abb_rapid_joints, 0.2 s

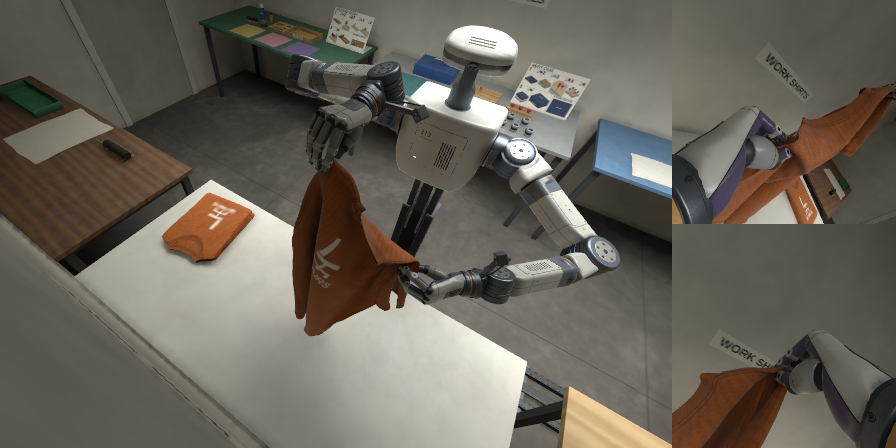R joints 121 30 -83 97 -135 84 -110, 642 -104 811, 66 -8 -75, 74 -8 66, 0, tips 17 41 124, 22 52 126, 4 47 125, -12 47 122, -28 49 110. L joints 63 58 -65 104 144 -16 20, 592 100 572, -6 -100 -6, -100 6 -4, 0, tips 14 -42 124, 21 -52 126, 3 -47 125, -12 -46 121, -27 -49 109. Torso joints 924. Base. Camera 1016 132 1183, -56 -30 -77, -54 84 7
T_ROB_R: MoveAbsJ [120.7,30.4,-83.0,97.1,-135.5,83.9,-109.6], vmax, fine, tool0;
T_ROB_R: g_MoveTo 0.0;
T_ROB_R: Set_thumb [16.7,41.0,124.3];
T_ROB_R: Set_index [22.2,52.3,126.2];
T_ROB_R: Set_middle [3.9,47.2,125.4];
T_ROB_R: Set_ring [-12.4,47.3,122.0];
T_ROB_R: Set_little [-28.0,48.7,109.6];
T_ROB_L: MoveAbsJ [63.3,57.6,-65.4,103.5,143.5,-15.5,19.6], vmax, fine, tool0;
T_ROB_L: g_MoveTo 0.0;
T_ROB_L: Set_thumb [14.0,-41.6,124.2];
T_ROB_L: Set_index [21.4,-51.6,126.1];
T_ROB_L: Set_middle [2.6,-46.8,124.9];
T_ROB_L: Set_ring [-12.1,-46.5,121.5];
T_ROB_L: Set_little [-27.2,-49.3,109.3];
Set_torso [924.4];
Set_base [0.0,0.0,0.0];

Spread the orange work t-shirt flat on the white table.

T_ROB_R: MoveAbsJ [119.6,35.2,-81.6,100.5,-133.8,79.7,-111.9], vmax, fine, tool0;
T_ROB_R: Set_thumb [20.8,79.1,101.9];
T_ROB_R: Set_index [18.8,27.8,113.7];
T_ROB_R: Set_middle [4.9,36.6,119.0];
T_ROB_R: Set_ring [-12.4,47.8,122.0];
T_ROB_R: Set_little [-27.5,49.1,109.5];
T_ROB_L: MoveAbsJ [73.0,61.3,-70.6,104.9,132.4,-17.0,28.0], vmax, fine, tool0;
T_ROB_L: Set_thumb [20.3,-79.7,101.7];
T_ROB_L: Set_index [18.4,-26.8,113.6];
T_ROB_L: Set_middle [5.0,-36.9,118.9];
T_ROB_L: Set_little [-27.3,-50.1,109.3];
